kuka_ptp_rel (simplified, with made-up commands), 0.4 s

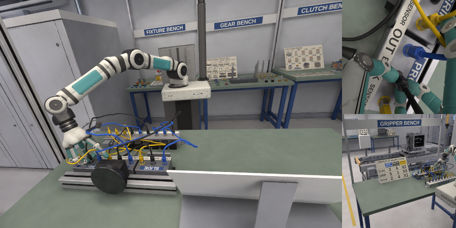R joints 36 64 48 23 73 -16, 686 -342 72, 17 34 -92, 88 -47 -1, 11, tips 0 -14 132, 91 -29 144, 7 10 131, -5 12 132, -90 -29 145. Torso joints 659. Base. Camera 1152 87 473, -90 -14 -41, -10 99 -11

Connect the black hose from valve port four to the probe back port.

PTP_REL {A1 -0.27, A2 -2.76, A3 1.09, A4 -1.76, A5 0.84, A6 1.72}
GRIP(19.8)
SET_thumb({thumb_x 0.0, thumb_y -25.3, thumb_z 17.3})
SET_index({index_x 21.5, index_y -7.7, index_z -14.3})
SET_middle({middle_x 14.6, middle_y 19.8, middle_z 15.8})
SET_ring({ring_x -15.8, ring_y 21.7, ring_z 16.0})
SET_little({little_x -20.7, little_y -6.8, little_z -13.3})
